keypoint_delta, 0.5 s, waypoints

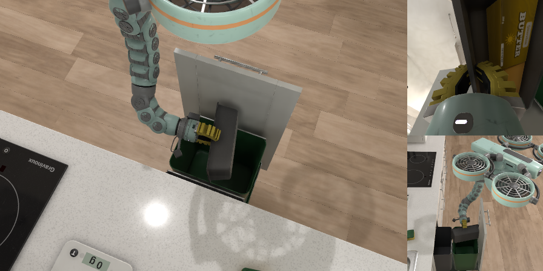R 11 1084 446, 96 7 -27, -8 100 -3, 3. Camera 1775, -3 92 39, 100 3 0

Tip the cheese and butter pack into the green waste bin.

R567485481493467488500458487
